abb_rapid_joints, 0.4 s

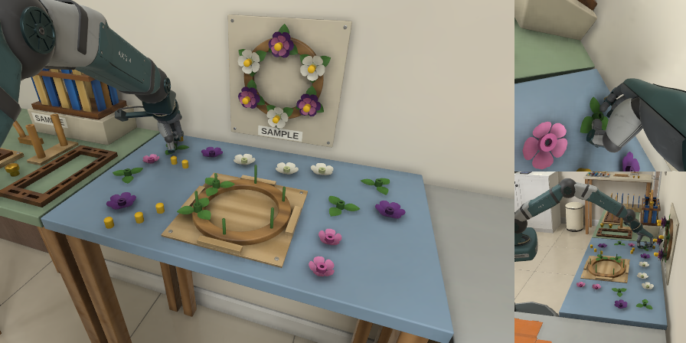R joints 8 50 70 22 -10, 776 -94 2, 0 -11 -99, 100 0 0, 9, tips 18 30 106, 18 64 108, 6 43 74. Torso joints 487. Base. Camera -1 -280 407, 85 -4 -52, -4 -100 2
MoveAbsJ [8.2,50.2,70.4,21.9,-10.1], vmax, fine, tool0;
g_MoveTo 9.2;
Set_thumb [17.7,29.6,106.0];
Set_index [17.5,64.5,107.8];
Set_middle [6.5,43.1,73.6];
Set_torso [486.8];
Set_base [0.0,0.0,0.0];

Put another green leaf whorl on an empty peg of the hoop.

g_MoveTo 1.8;
Set_thumb [17.7,33.6,106.6];
Set_index [18.5,59.5,107.8];
Set_middle [6.5,43.2,73.8];
Set_base [-0.1,0.0,0.0];
